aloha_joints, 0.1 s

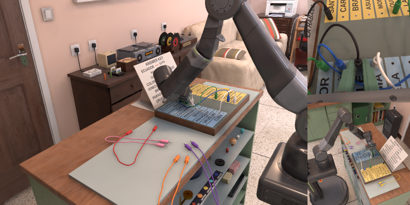R joints -8 49 92 -54 61 135, 579 -127 68, 0 -71 -70, -100 0 0, 12. Torso joints 464. Base. Camera 38 799 562, 56 -71 -43, -80 -60 -4
[-0.134, 0.853, 1.613, -0.938, 1.061, 2.355, 0.11, 0.464, 0.000, 0.000, 0.000]

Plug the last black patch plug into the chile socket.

[-0.133, 0.853, 1.613, -0.937, 1.060, 2.354, 0.24, 0.464, 0.000, 0.000, 0.000]
